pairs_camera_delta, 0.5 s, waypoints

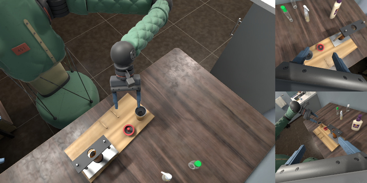R -395 135 511, 75 -4 66, 29 91 -29, 110. L -41 53 729, 5 89 45, -100 7 -3, 78. Camera 1614, 0 -46 -89

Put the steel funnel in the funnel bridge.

R: position x=+0 y=+0 z=+0 rotation rx=-0.1 ry=+0.0 rz=+0.0 | L: position x=+40 y=-14 z=+69 rotation rx=-0.4 ry=-7.6 rz=-14.0
